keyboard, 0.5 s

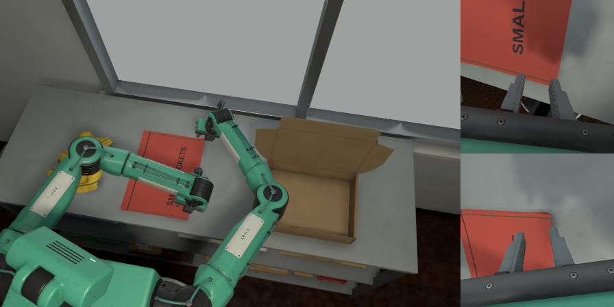R -107 1382 785, -35 91 21, 93 36 -2, 33. L -170 1383 487, -36 93 8, 90 37 -24, 34. Base. Camera 1457, 0 89 45, 100 0 0

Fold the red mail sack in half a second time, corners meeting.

R> a9 r48 w4 k3 q23 l17 L> a48 r50 w92 k8 e25 l13
